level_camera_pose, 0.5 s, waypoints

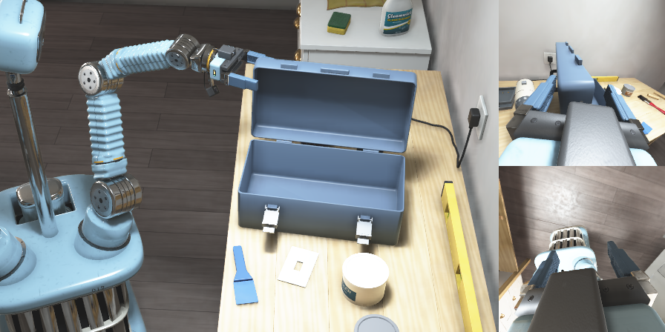R -627 1369 1175, 0 100 0, -93 0 -36, 94. L 39 1135 1618, 91 0 -42, -42 0 -91, 94. Camera 1440, 0 67 75, 100 -1 0
R343842544500600500407500464094 L510784655591500458458500409094

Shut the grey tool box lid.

L508784638586513451449533420094
